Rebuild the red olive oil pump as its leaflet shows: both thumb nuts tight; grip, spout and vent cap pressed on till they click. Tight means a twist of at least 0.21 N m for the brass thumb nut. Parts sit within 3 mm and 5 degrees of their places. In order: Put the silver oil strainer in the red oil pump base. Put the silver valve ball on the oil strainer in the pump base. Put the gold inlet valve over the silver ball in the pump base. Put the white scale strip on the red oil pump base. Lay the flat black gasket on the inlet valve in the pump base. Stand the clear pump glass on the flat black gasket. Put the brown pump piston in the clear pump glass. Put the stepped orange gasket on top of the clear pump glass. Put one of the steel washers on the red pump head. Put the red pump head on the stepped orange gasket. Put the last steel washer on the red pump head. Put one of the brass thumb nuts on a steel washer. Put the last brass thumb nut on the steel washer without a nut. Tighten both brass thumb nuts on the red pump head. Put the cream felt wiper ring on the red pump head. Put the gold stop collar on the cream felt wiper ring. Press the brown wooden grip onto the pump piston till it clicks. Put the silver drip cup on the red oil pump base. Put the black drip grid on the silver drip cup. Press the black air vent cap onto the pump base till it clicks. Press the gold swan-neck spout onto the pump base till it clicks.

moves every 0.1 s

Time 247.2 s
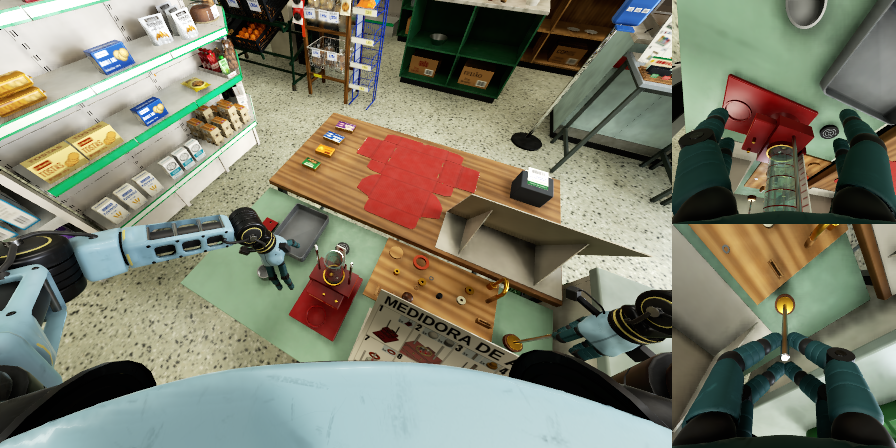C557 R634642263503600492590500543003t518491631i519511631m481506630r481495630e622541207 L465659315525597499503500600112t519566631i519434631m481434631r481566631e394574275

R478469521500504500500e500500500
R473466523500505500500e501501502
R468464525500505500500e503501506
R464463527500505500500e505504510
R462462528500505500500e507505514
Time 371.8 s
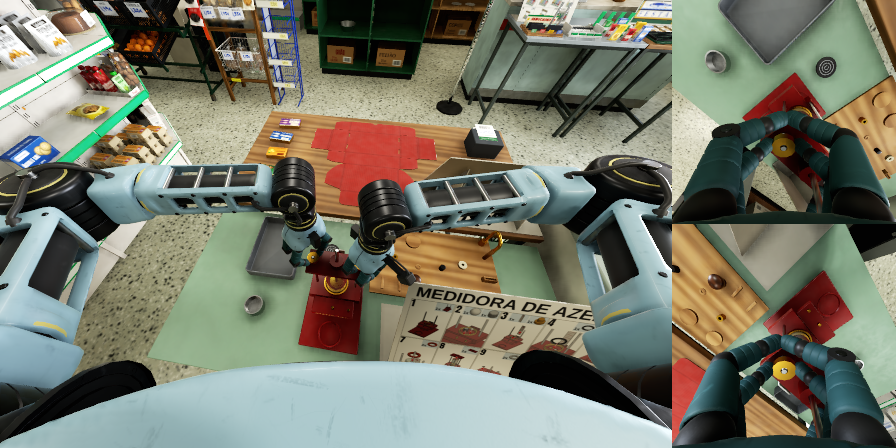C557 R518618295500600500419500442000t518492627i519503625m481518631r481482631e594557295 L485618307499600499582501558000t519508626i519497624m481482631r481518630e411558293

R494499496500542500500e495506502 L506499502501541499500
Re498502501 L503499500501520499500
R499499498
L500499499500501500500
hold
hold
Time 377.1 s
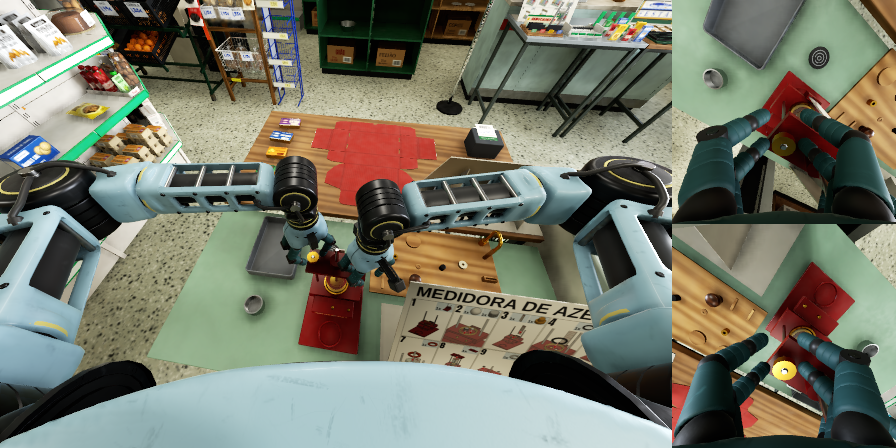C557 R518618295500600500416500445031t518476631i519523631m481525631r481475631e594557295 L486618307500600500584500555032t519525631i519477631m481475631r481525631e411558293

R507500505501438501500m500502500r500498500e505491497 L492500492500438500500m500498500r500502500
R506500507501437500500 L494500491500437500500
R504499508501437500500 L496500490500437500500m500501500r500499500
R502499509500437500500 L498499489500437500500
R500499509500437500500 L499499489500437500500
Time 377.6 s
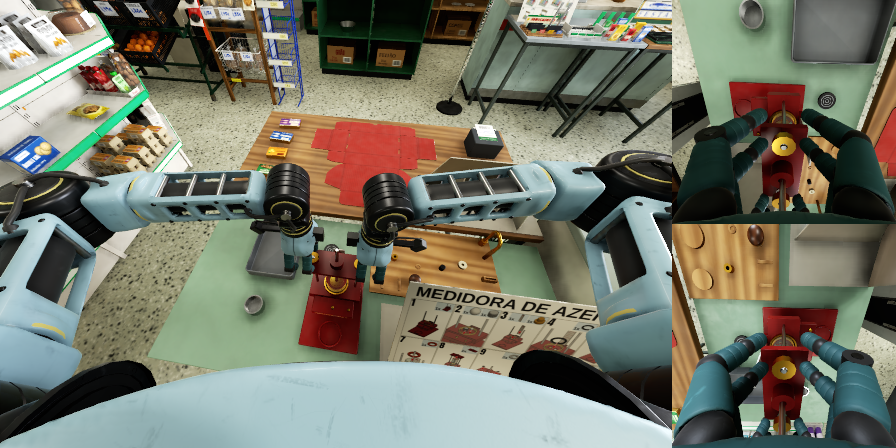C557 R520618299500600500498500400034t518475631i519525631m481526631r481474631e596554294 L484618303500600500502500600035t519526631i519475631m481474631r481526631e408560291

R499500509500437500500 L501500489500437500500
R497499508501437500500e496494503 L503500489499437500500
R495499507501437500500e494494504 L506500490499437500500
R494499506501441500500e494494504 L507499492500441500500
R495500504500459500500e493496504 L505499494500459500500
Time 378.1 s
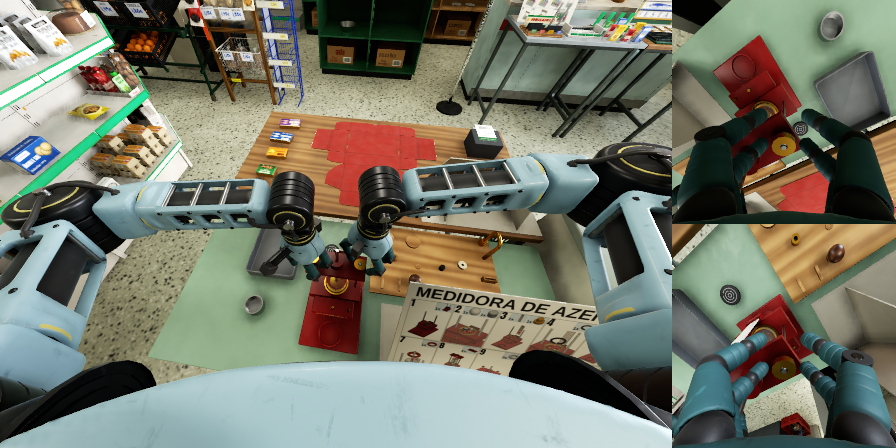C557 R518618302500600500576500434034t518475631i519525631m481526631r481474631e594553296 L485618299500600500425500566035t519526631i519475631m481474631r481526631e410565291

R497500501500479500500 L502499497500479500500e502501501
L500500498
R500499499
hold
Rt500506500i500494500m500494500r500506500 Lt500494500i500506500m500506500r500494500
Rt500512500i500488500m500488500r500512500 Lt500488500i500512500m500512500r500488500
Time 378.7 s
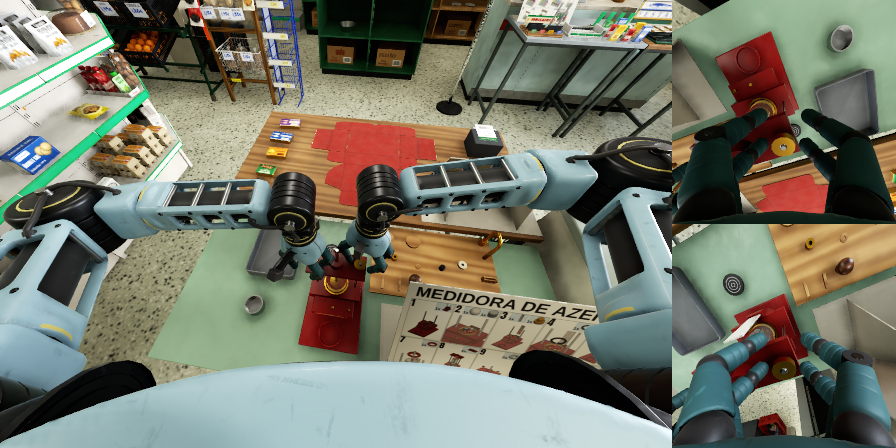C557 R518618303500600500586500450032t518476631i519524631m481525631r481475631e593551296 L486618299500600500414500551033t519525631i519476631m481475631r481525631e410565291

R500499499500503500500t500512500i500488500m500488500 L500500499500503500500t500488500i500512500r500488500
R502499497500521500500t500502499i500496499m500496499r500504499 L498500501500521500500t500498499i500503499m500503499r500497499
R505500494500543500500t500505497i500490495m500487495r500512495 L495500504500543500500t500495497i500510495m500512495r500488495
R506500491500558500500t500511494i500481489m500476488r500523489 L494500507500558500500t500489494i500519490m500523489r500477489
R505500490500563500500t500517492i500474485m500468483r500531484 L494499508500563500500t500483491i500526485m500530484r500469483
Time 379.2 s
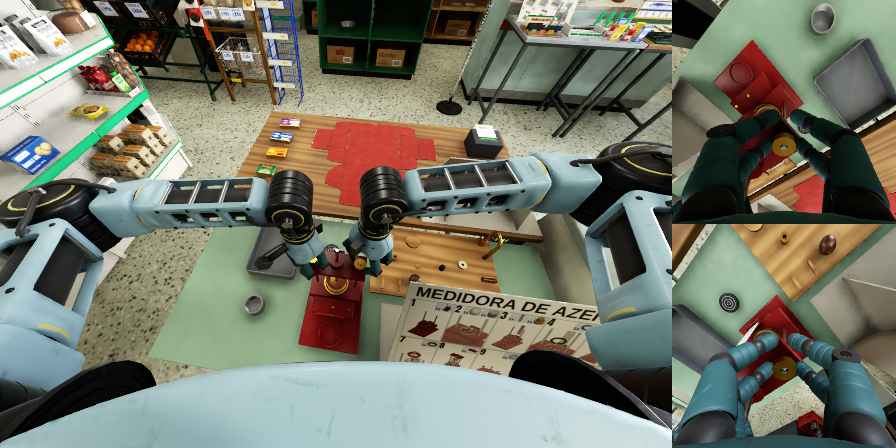C557 R519618302500600500558500419003t518489628i519508627m481519631r481482631e594552295 L484618300500600500442500581004t519511628i519492627m481481631r481519631e409563291

R503499489500563500500i500480488m500469483 L496499509500563500500i500519489m500530484
R501499489500563500500t500509495i500486492r500530484 L498499509500563500500t500491495i500513492m500530484r500470484
R499499489500563500500 L501499509501563500500t500492496
R497499489500563500500 L503499508501563499500
R495499490499563500500e496504502 L504499508500563499500
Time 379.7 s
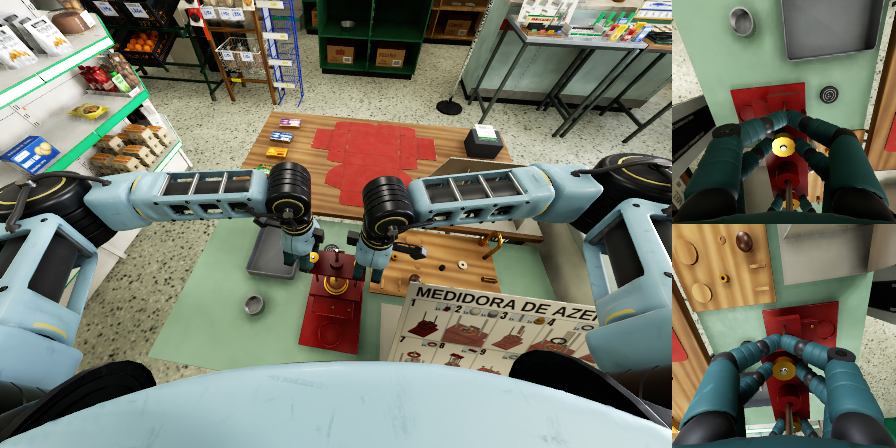C557 R520618297500600501465501406000t518492627i519503625m481518631r481482631e596556294 L484618305500600500535500594000t519508626i519497625m481482630r481518630e409560291

R494499491499563500500 L506499507500563500500e508491506
R493499492499563500500 L507499505500564500500
R492499494500560500500 L508499504501560500500
R494499496500542500500 L506499502501541499500
Rr500530484 L503499500501520499500
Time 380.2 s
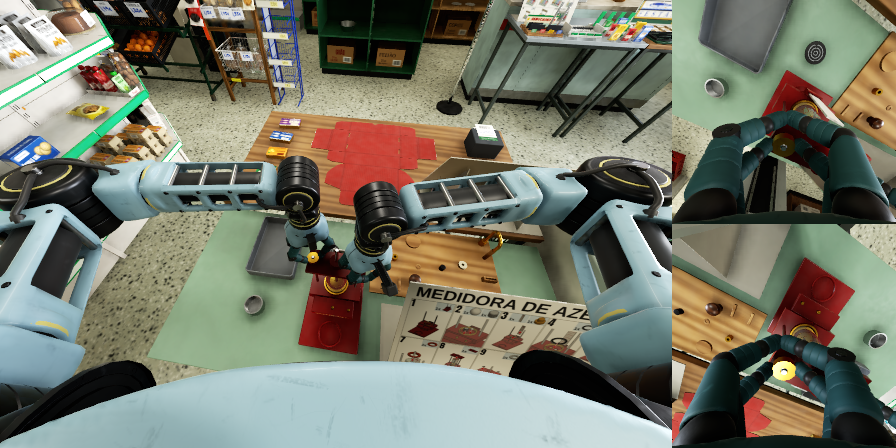C557 R517618294500600500405500470000t518492627i519503625m481518631r481482631e593558296 L487618307499600500595501530000t519508626i519497625m481482630r481518630e412557293

R499499498 L500499499500506499500
L500499499
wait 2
Rt500504498i500492496m500475488r500524488 Lt500496498i500507496m500524488r500476488
Rt500494502i500507503m500491496r500509496 L500499499500499500500t500507502i500493502m500509496r500491496
Rt500484504i500520506m500505500r500495500 Lt500516504i500480506m500496500r500505500
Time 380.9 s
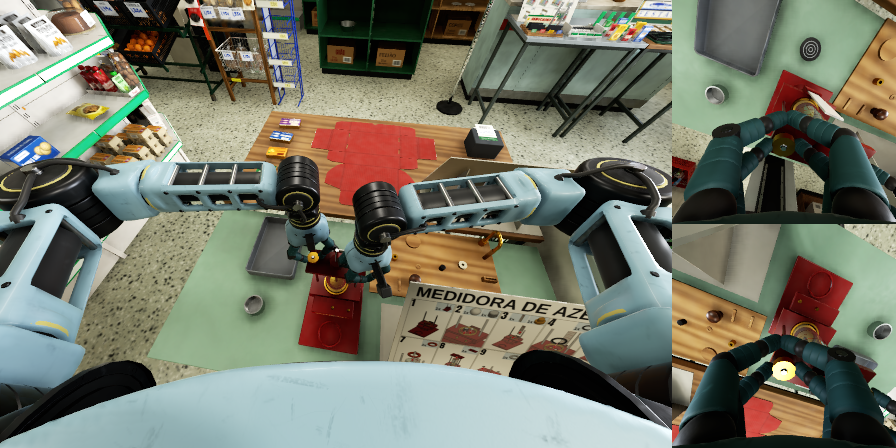C557 R516618294500600500403500475000t518492627i519503625m481518631r481482631e593558296 L487618307500600500597500525000t519508627i519497625m481482630r481518630e412557293

R500499499500499500500t500483504i500522506m500508501r500493501 Lt500516504i500478506m500493501r500508501
R503499500500483500500m500508501r500493501 L497499497500483500500m500492501r500508501
R506499502500462500500t500495501 L494499496500462500500t500505501
R508500504500445500500m500502500r500498500 L492499494500445500500m500498500r500502500
R507500505500439500500e507490498 L492500493500439500500
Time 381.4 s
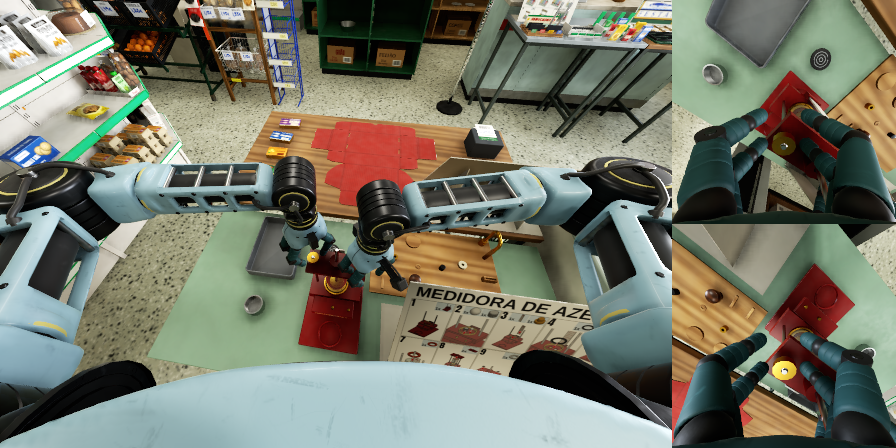C557 R518618295500600500419500441034t518474631i519525631m481526631r481474631e594557295 L485618307500600500581500559034t519525631i519475631m481473631r481526631e410558292

R506500507501437500500 L494500491500437501500
R504499508501437500500 L495500490500437501500
R502499509500437500500 L497500489500437501500
R501499509500437500500 L499500489500437500500e498504498
R499500509500437500500 L501500489500437500500
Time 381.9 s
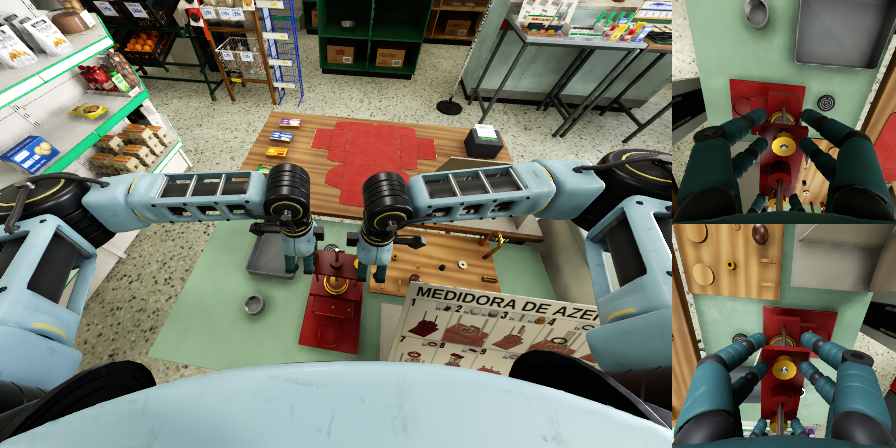C557 R520618299500600500504500400035t518474631i519525631m481526631r481474631e595554295 L483618303500600500496500600035t519525631i519474631m481474631r481526631e408561291

R497500508501437500500 L503499489500437500500
R495500507501437500500 L505500490500437500500
R494499506501438501500e492494504 L507499491500438500500
R495499504500454501500 L505500494500454500500
R497499502500475500500
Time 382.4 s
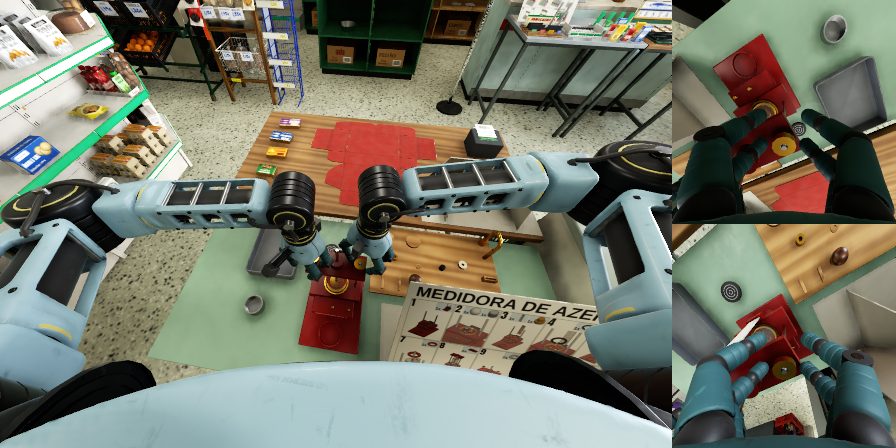C557 R518618303500600500582500443035t518474631i519525631m481526631r481474631e593552296 L486618299500600500418499557035t519525631i519474631m481474631r481526631e410564291

L501500498500492500500
hold
hold
Rt500504500i500496500m500496500r500504500 L500499499t500497500i500503500m500504500r500497500
R501500499500503500500t500512500i500488500m500488500r500512500 L500499499500503500500t500488500i500512500m500512500r500488500
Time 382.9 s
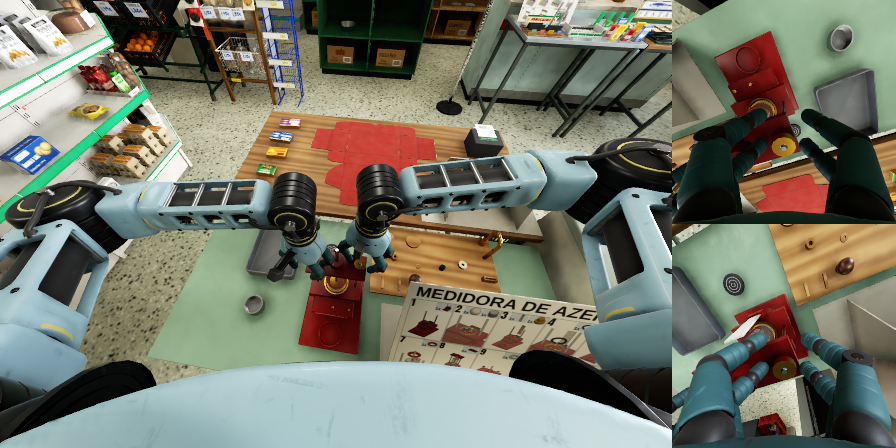C557 R518618303500600500586500450034t518475631i519525631m481525631r481475631e593552296 L486618299499600500414499551034t519525631i519475631m481474631r481525631e410565291

R503500497500522500500t500512500i500488500m500488500r500512500 L497499502500521500500m500512500
R505500494500543500500t500503499i500496499m500496499r500504499 L495500504500543500500t500492500i500508500m500508500r500492500
R506499491500558500500t500506497i500489495m500487495r500513495 L494500506500558500500t500498498i500506497m500508497r500493497
R505500490500562500500t500512493i500480489m500475488r500524488 L495500508500563500500t500492495i500515492m500520491r500481491
R503500490500563500500t500518491i500473485m500468483r500532483 L496500509500563500500t500486492i500524486m500530484r500471485
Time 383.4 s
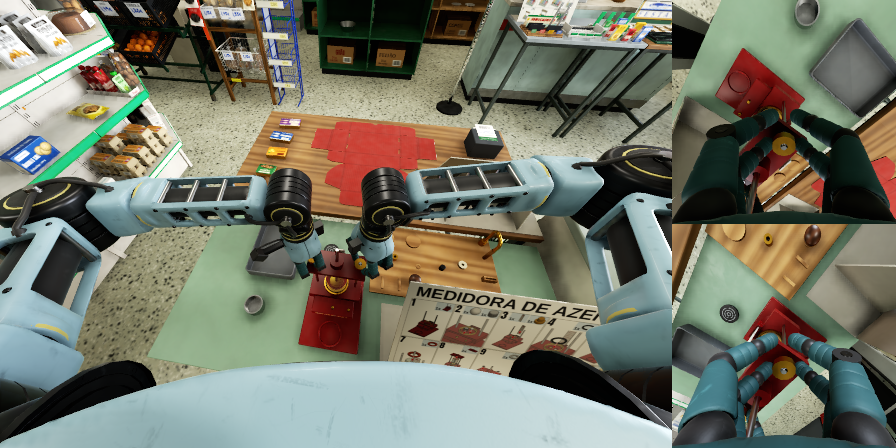C557 R520618301500600500541500409003t518489628i519508627m481518631r481481631e595553295 L484618301500600500459500591008t519513629i519489629m481481631r481519631e409563291

R501499489500563500500t500513493i500480488r500532483e502503499 L498500509500563500500t500486493i500522488m500531483r500469484e501490502
R499499489500563500500t500509495i500486491m500469483e499502500 L500499509500563500500i500514492m500531483r500470484e502490503
R498499489500563500500i500486492 L502499509500563500500e504491504
R496499490499563500500 L504499508500563500500e507493505
R494499491499563500500t500509496 L506499507500563499500r500470484
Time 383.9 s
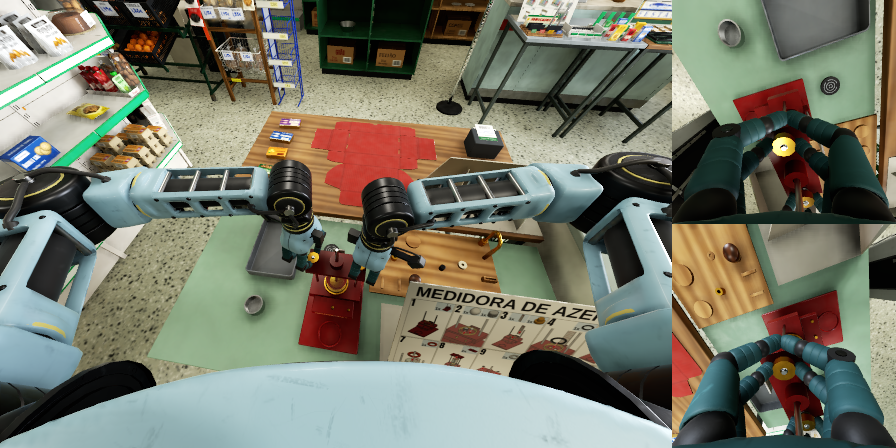C557 R519618297500600501447500415000t518493626i519503625m481518631r481482631e595555295 L484618305500600499553501585000t519508627i519497625m481482631r481518631e410559292

R492499492499564500500 L508499506500563499500
R492499493500560500500 L508499504501560499500
R494499495500542500500 L506499502501542500500
L503499500501521500500
hold
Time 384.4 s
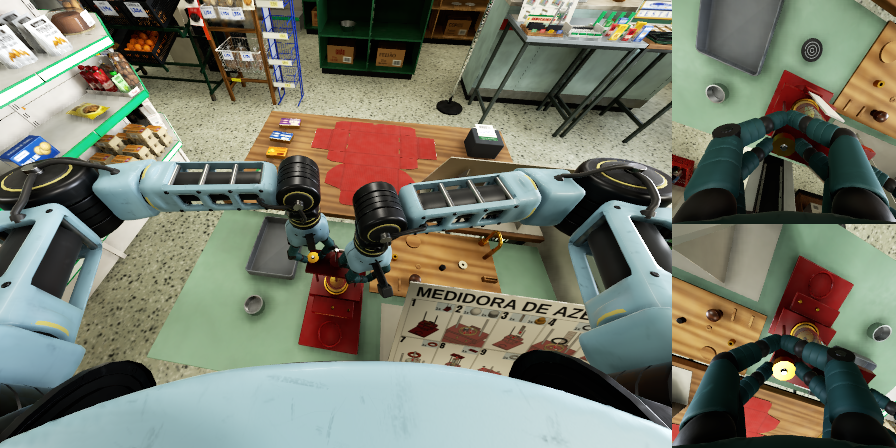C557 R516618294500600500403500474000t518492627i519503625m481518631r481482631e593558295 L487618307499600500597501525000t519508627i519497625m481482631r481518631e412557294

hold
hold
L500499499500499500500
Rt500505498i500492496m500475488r500525488 Lt500496498i500507496m500525488r500475488
Rt500494502i500507502m500491496r500510496 Lt500506502i500493503m500510496r500491496
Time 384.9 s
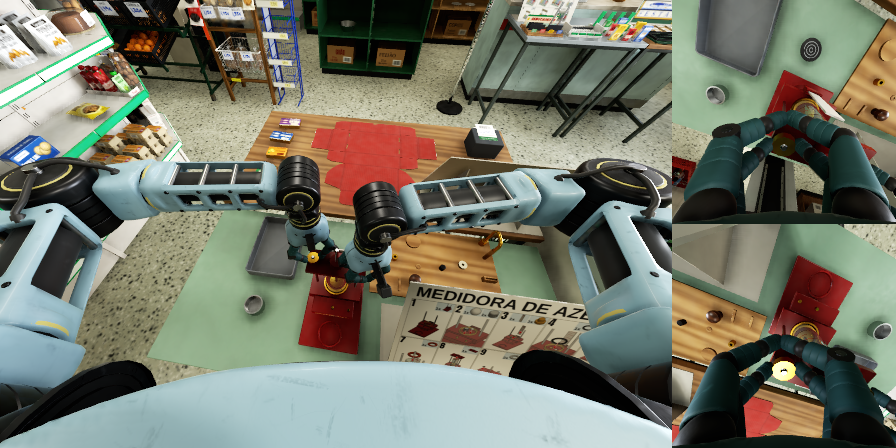C557 R516618294500600500403500475000t518492627i519503625m481518631r481482631e593559295 L487618307500600500597500525000t519508627i519497625m481482631r481518631e412557293

R500499499500497500500t500484504i500520506m500505500r500496500 L499499499500497500500t500516504i500480506m500495500r500505500
R503499500500479500500t500483504i500522506m500508501r500493501 L497499497500479500500t500517504i500478506m500492500r500508500
R506499502500458500500i500517504m500508500r500492500e507492498 L494499495500458500500i500483504m500492500r500508501
R508500504501443500500e508491497 L492500493500443500500t500505501m500495500
R507500506501438500500m500502500r500498500e506490498 L492500493500438500500m500498500r500502500
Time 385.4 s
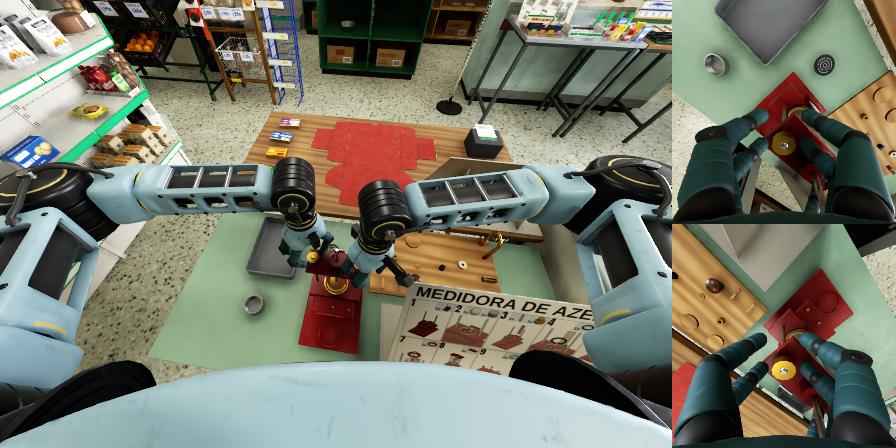C557 R518618295500600500422500438033t518475631i519524631m481526631r481474631e594557295 L485618306500600500578500562034t519525631i519476631m481474631r481526631e410558293

R506500507500437500500 L494500491500437500500
R504499508500437500500 L496500490500437500500m500501500r500499500
R502499509500436500500 L497500489500437500500
R501499509501437500500 L499500489500437500500e499504498
R499500509501437500500 L501499489500437500500
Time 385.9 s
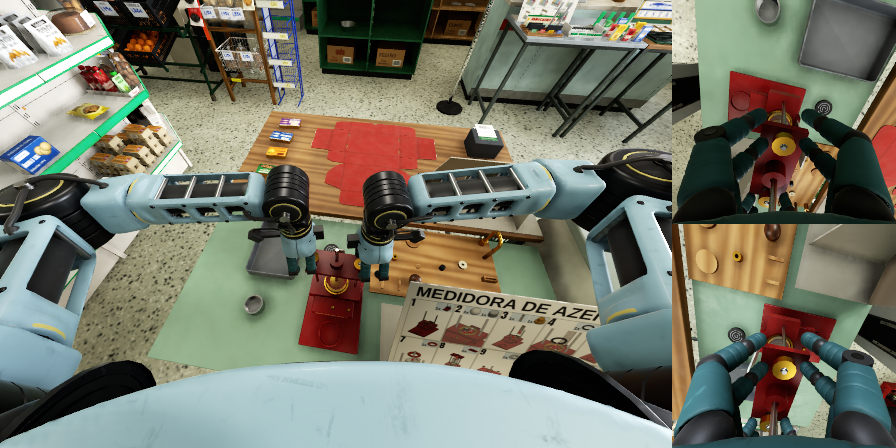C557 R520618300500600500518500402035t518474631i519525631m481526631r481474631e596554295 L484618302500600500482500598035t519526631i519475631m481474631r481526631e408561291

R497499508501437500500 L503499489500437500500
R494500507500437500500 L506500490499437500500
R493499506500440500500 L507500492499440500500
R495500504500459500500e493495504 L505500495500458500500
R498499501501479500500
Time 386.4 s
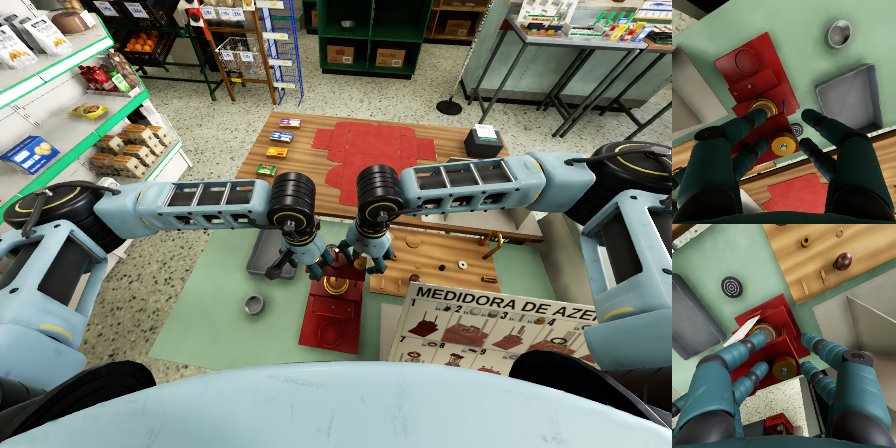C557 R518618303500600499583499445035t518474631i519525631m481526631r481474631e593552296 L486618299500600500417500555035t519526631i519475631m481475631r481526631e410565291

L501499498500494500500
hold
R500500499
Rt500506500i500494500m500494500r500506500 L500500499t500494500i500506500m500506500r500494500
Rt500512500i500488500m500488500r500512500 Lt500488500i500512500m500512500r500488500
R500499499500503500500t500512500i500488500m500488500r500512500 L499500499500503500500t500488500i500512500m500512500r500488500
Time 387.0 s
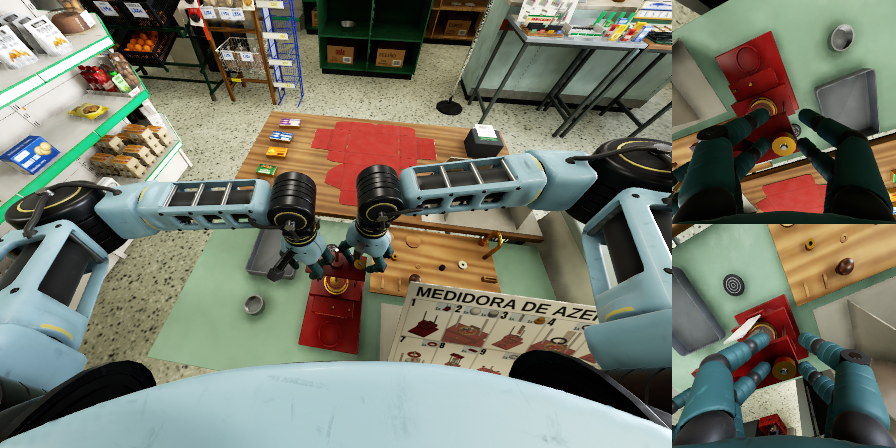C557 R518618303500600500586500449025t518480631i519521631m481522631r481479631e593552296 L486618299500600500414500551025t519520631i519479631m481479631r481521631e410565291

R503499496500521500500t500503499i500496499m500496499r500504499 L497500501500521500500t500497499i500505499m500505499r500495499
R505500494500543500500t500506496i500489495m500487494r500513494 L495500504500543500500t500495497i500511495m500514494r500486494
R506500491500558500500t500512493i500481489m500476488r500524488 L494500506500558500500t500489493i500520489m500525487r500475487
R505500490500563500500t500517491i500474485m500469483r500532483 L494500508500563500500t500484492i500525486m500531484r500469483
R503499489500563500500t500512494i500481489m500469484 L496499508500563500500m500531483r500469483e497489501
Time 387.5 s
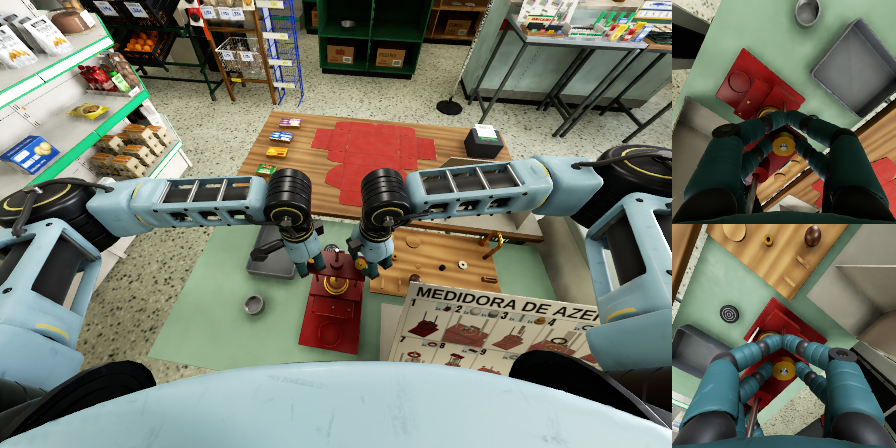C557 R520618301500600500541500409000t518493626i519504625m481518630r481482631e595553295 L484618301500600500459500591000t519508627i519497625m481482631r481518631e408563290

R501499489500563500500i500486492 L498499509500563500500i500513492e499490502
R499499489500563500500i500486492r500531483e500503500 L500499509501563500500i500513492e502490503
R497499489500563500500e498503501 L502499509501563500500
R495499490499563500500 L504499508501563500500
R494499491499563500500 L506499507500563500500
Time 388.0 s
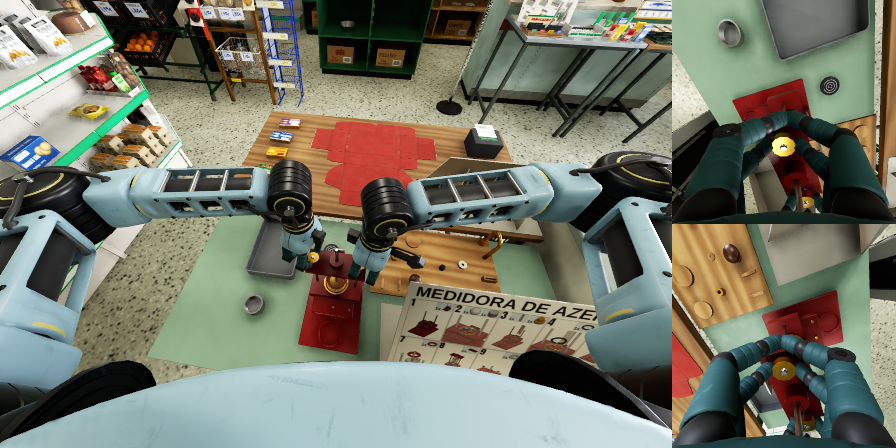C557 R519618297500600501447501415000t518493626i519503625m481518630r481482631e595555295 L484618306500600500553500585000t519508626i519497625m481482631r481518631e409559292

R492499492500563500500 L507499506500563500500
R492499494500560500500 L508499504500560499500
R494499496500542500500 L506499502500542499500
R497499498500521501500
hold
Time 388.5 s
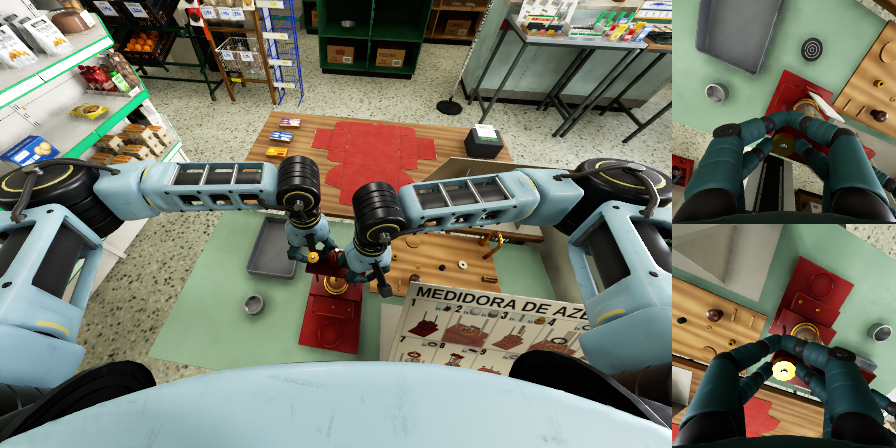C557 R516618294500600500403500474000t518493626i519503625m481518630r481482631e592559296 L487618307500600499597500526000t519508626i519497625m481482631r481518631e412557294

hold
hold
R500499499500499500500t500508497i500487493m500471485r500530485 Lt500492496i500511493m500529484r500471484
Rt500499500i500498499m500482492r500518492 Lt500501500i500501499m500518492r500482492
Rt500488504i500514505m500499499r500502499 Lt500512504i500485505m500501499r500499499
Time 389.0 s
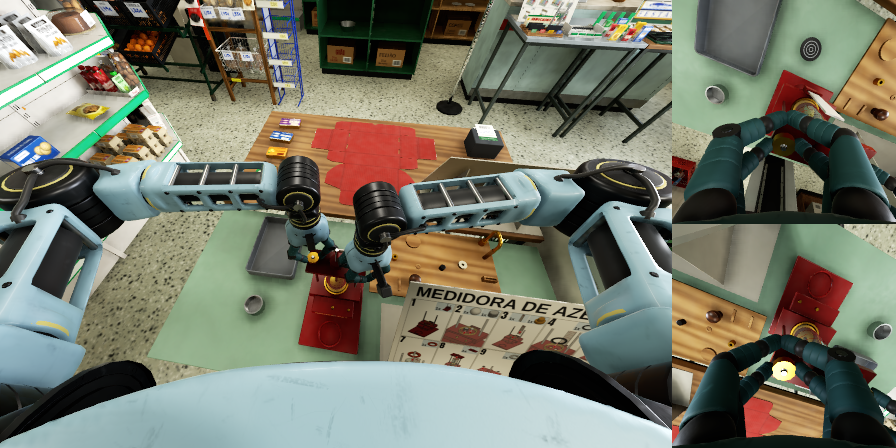C557 R516618294500600500403500474000t518491627i519504625m481518630r481482631e593559296 L487618308500600500597500525000t519509627i519496625m481481631r481518631e412557294

R500499499500497500500t500483505i500522506m500507501r500493501 L499499499500497500500t500517504i500478506m500493500r500507500
R503499500500479500500t500485503m500508500r500492500 L496499497500479500500m500492500r500508500
R506499502501458500500m500508500r500492500e506492498 L493499496500458500500m500493500r500508500
R508500504501443500500t500497500m500504500r500496500e507491497 L492500494500443500500t500503501m500497501r500504501
R507500505500438500500m500501500r500499500e506490498 L493500492500438500500r500501500
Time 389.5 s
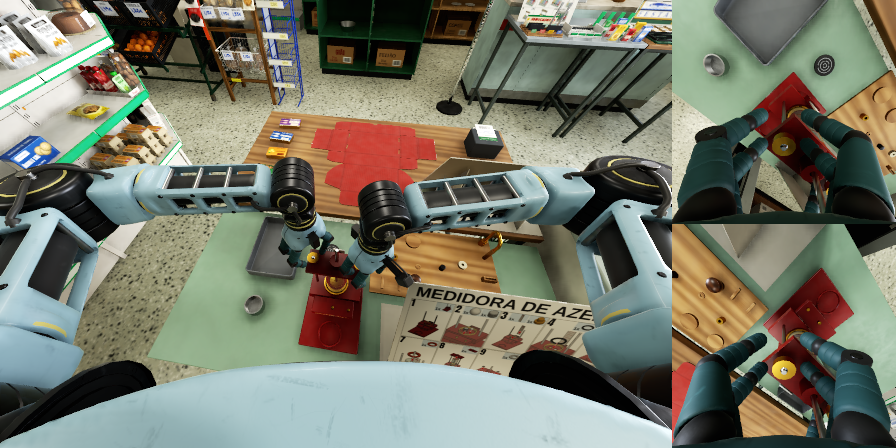C557 R518619296500600500428500430034t518475631i519525631m481527631r481473631e594557295 L485619306500600500572500569034t519525631i519476631m481474631r481527631e410559292

R506500507500437500500r500501500 L494500490500437500500m500501500r500499500
R504499508500437500500 L496500489500437501500i500499500
R502499509501437500500 L497500489500437501500
R501499509501437500500 L500500489500437500500e500504499
R499500509500437500500 L502499490500437500500
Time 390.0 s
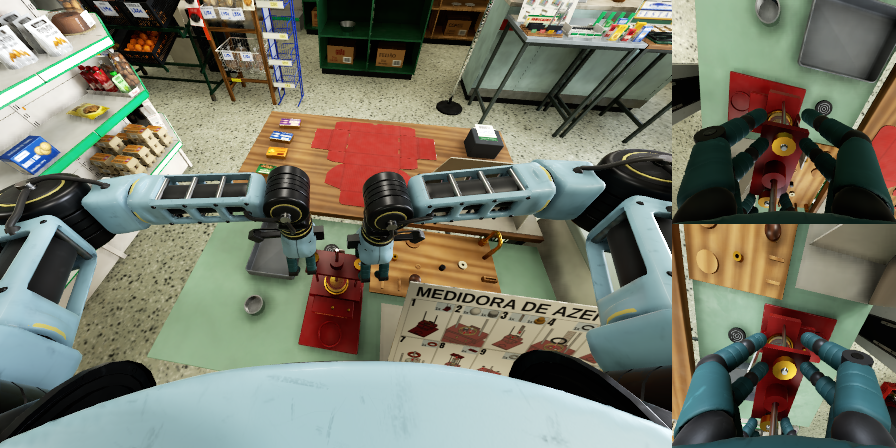C557 R520618300500600500518500402035t518475631i519525631m481526631r481474631e596554294 L484618302500600500482500598035t519526631i519475631m481475631r481526631e408561291

R496499508500437500500e494493504 L503499490500437500500
R494499507500437500500e492493505 L505500490499437500500
R494499506501440500500e494495504 L506500491500440500500
R496500504501459500500e495497503 L505500494500458500500
R498500501501479500500
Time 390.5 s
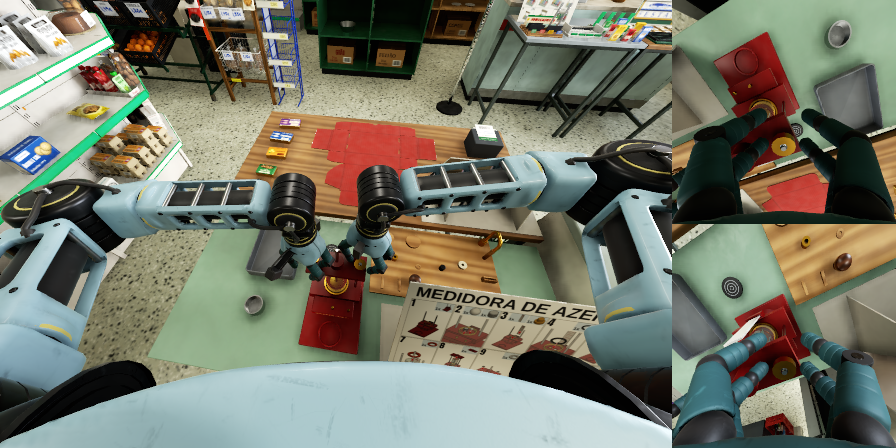C557 R518618303500600500585500447035t518475631i519525631m481526631r481474631e593552296 L486618299500600500415500553035t519526631i519475631m481475631r481526631e410564291

hold
hold
L500499499
Rt500506500i500494500m500495500r500506500 L500499499500500500500t500493500i500506500m500506500r500494500
Rt500512500i500488500m500489500r500512500 L500499499500499500500t500487500i500512500m500512500r500488500
R500499499500503500500t500512500i500488500m500489500r500512500 L500500499500503500500t500488500i500512500m500512500r500488500
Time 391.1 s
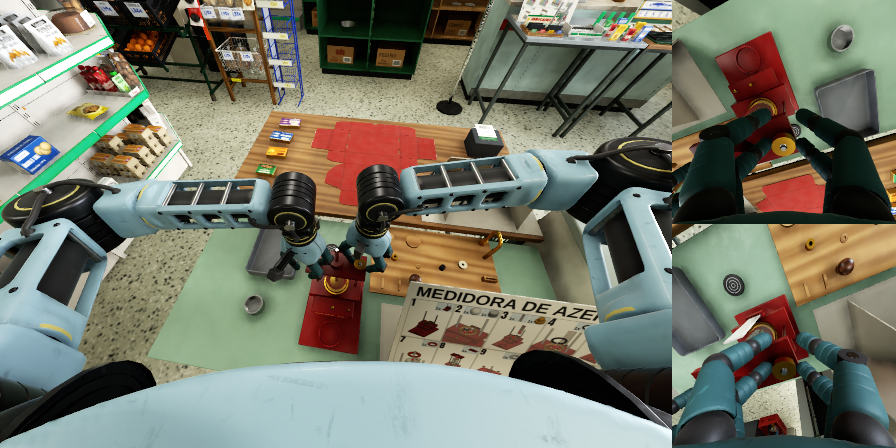C557 R518618303500600500586500449020t518482631i519519631m481520631r481480631e593551296 L486618299500600500414500551020t519517631i519481631m481480631r481520631e410564291

R502499497500522500500t500505500i500494500m500490500r500505500 L497500501500522500500t500497499i500504499m500504499r500496499
R505500494500543500500m500499500 L495500504500543500500t500495496i500510495m500513494r500487494
R506500491500558500500t500504498i500493497m500491497r500510496 L494500507500558500500t500489493i500519490m500523488r500477488
R505500490500562500500t500511495i500484492m500482492r500520492 L495500508500562500500t500484492i500524487m500530485r500470485
R503500490500563500500t500516492i500476487m500473487r500529486 L497499509500563500500m500530484r500470484
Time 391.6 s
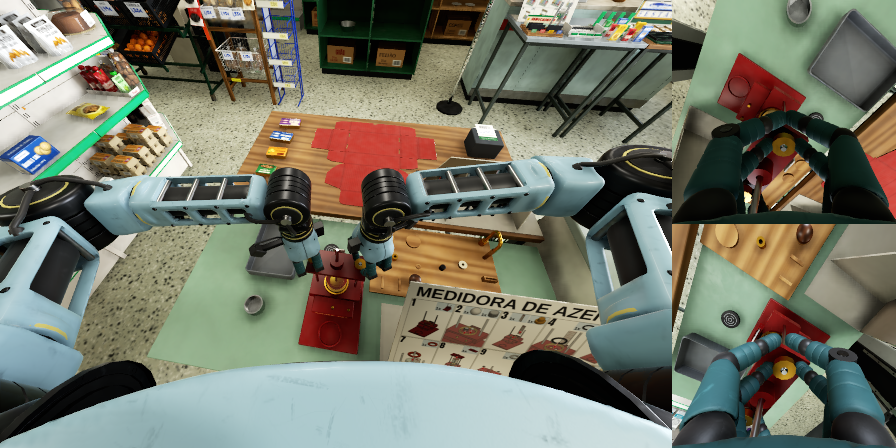C557 R520618300500600500532500405000t518492628i519506627m481519631r481482631e595553295 L484618301500600500468500595000t519507626i519496625m481482631r481518630e409562291

R502500489500563500500t500513493i500479488m500471485r500530485e503504498 L498499509500563500500m500531484
R500500489500563500500t500510495i500484491m500472486e499502500 L501499509500563500500
R498500489499563500500i500485491 L502499509501563500500
R495499490499563500500 L504499508501563499500
R494499490499563500500 L506499507500563499500
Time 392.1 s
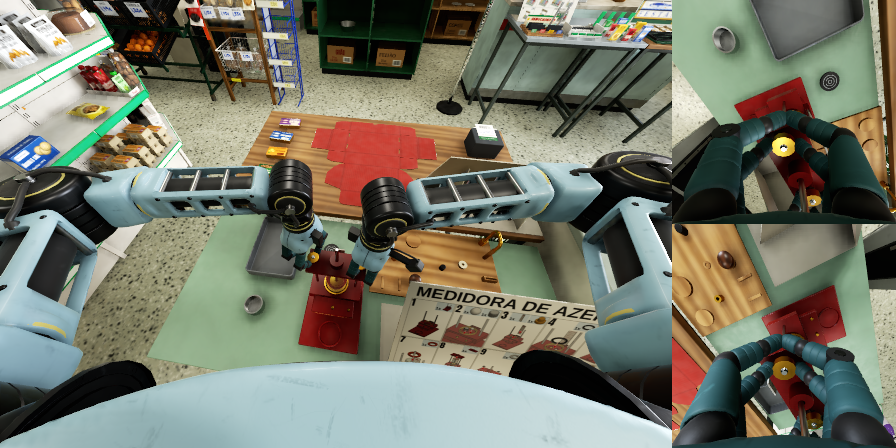C557 R519618296500600500439500421000t518493627i519504627m481518631r481482631e595555295 L484618306500600500561500579000t519507626i519496625m481482631r481518630e409559292

R492499492500563500500t500509496i500485492 L508499505500563500500e509492506
R492499493500560500500 L508499504501560500500e510492506
R494500495500542500500r500529486 L506499502501542499500
Ri500486492m500473487r500528486
L501499499500506500500
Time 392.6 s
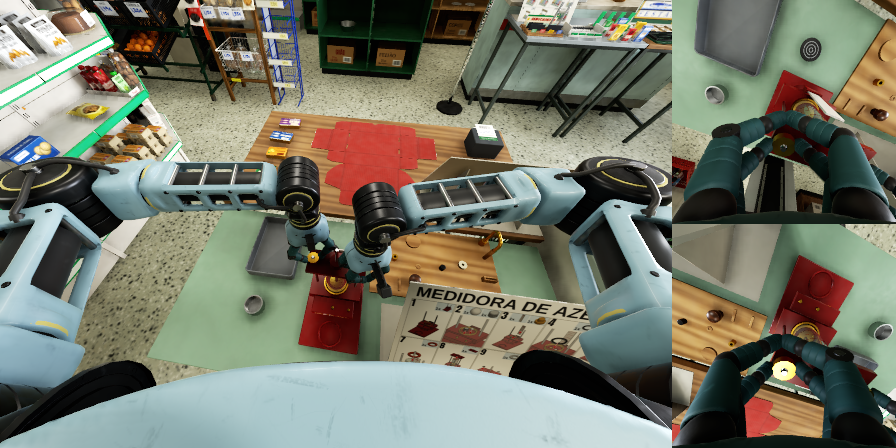C557 R517618294500600500403500475000t518493628i519504627m481518631r481482631e592558296 L487618307500600500597500525000t519507626i519496625m481482631r481518630e412557294

Rt500509495i500487492m500474487
Rt500508496r500527487
Rm500474488
Rt500504498i500493496m500479491r500522490 Lt500496498i500508496m500525488r500476489
Rt500493502i500507502m500493497r500508497 L499499499500499500500t500507502i500494502m500510496r500491496
Rt500484503i500519504m500505500r500495499 Lt500516504i500481505m500496500r500505500
R500499499500499500500t500483503i500521504m500507500r500492500 L499499499500499500500t500517505i500479506m500493501r500508501
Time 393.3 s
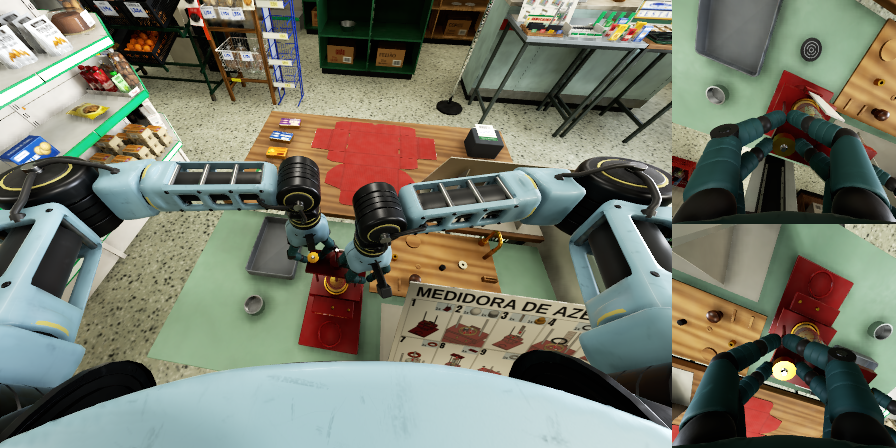C557 R517618294500600500403500475000t518490629i519506627m481519631r481481631e593558296 L487618307499600500597501525000t519510627i519494626m481481631r481519630e412557294

R502499500500483500500m500508500r500492500 L497499497500483500500t500512503i500483504m500492501r500508501
R505499502500462500500m500505500r500495500 L494499496500462500500
R507500504500445500500m500502500r500498500 L493500494500445500500m500498500r500502500
R508500505500439500500e508492497 L493500493501439500500
R507500507500437500500m500499500r500501500e506490498 L494500491501437500500r500499500
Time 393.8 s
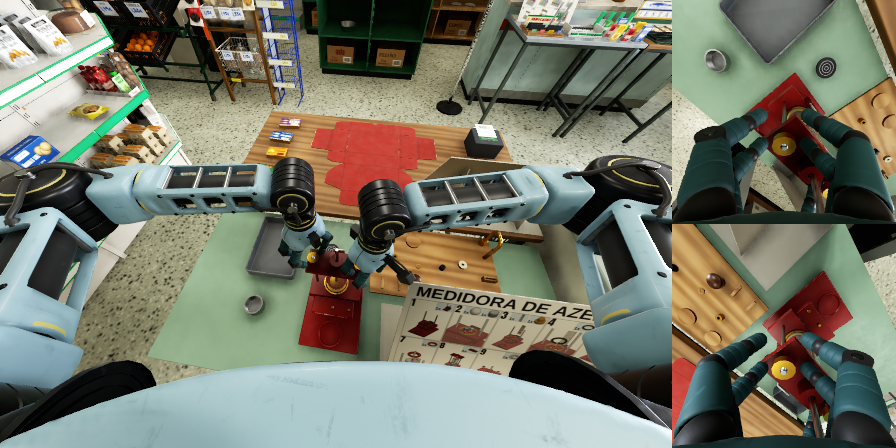C557 R519618296500600500432500426034t518475631i519525631m481526631r481474631e595556295 L485618306500600500568500573035t519525631i519475631m481474631r481526631e410558292

R505499508500437500500 L495500490500437500500
R502499509501437500500 L497500489500437500500
R501499509501437500500 L499500489500437500500
R499500509501437500500 L501499489500437500500e500505499
R497499508500437500500 L503499489499437500500
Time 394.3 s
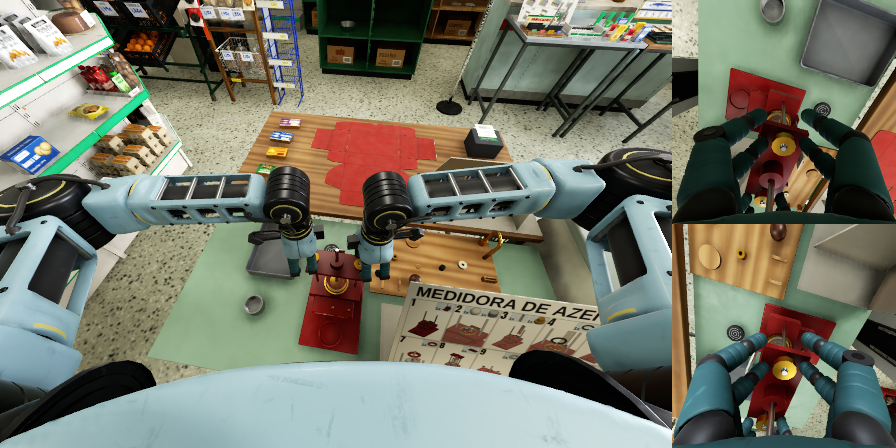C557 R520618300500600500514500401035t518475631i519525631m481526631r481475631e595554295 L484618302500600501486499599035t519525631i519475631m481474631r481526631e408562291

R495500507500437500500 L505500490499437500500
R493499507500438500500 L507500491500438500500
R495500505501454501500e495494503 L505500494500454500500
R497499502501475501500e496494502 L503500497500475500500
L501499498
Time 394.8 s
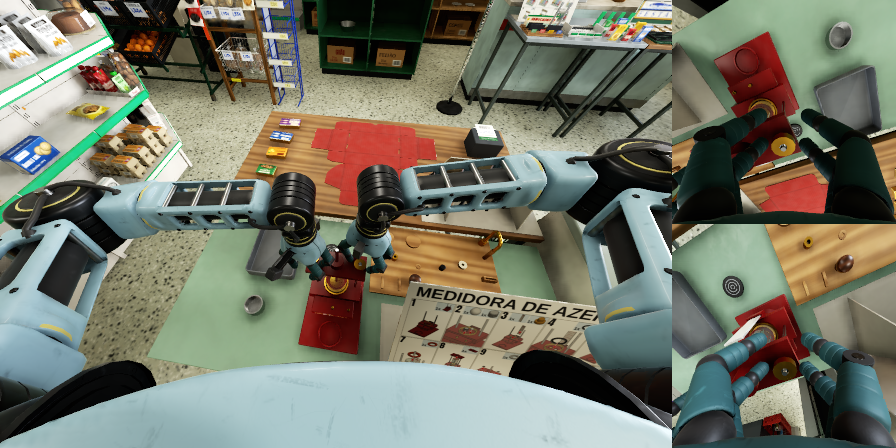C557 R518618303500600500585500447035t518475631i519525631m481526631r481475631e593551296 L486618299500600500416500554035t519525631i519475631m481474631r481526631e410565291

R500499498500499500500
hold
Rt500503500i500497500m500497500r500503500 Lt500496500i500503500m500504500r500496500
R500500499500500500500t500512500i500488500m500488500r500512500 Lt500488500i500512500m500512500r500488500
L500500499500501500500t500488500m500512500r500488500
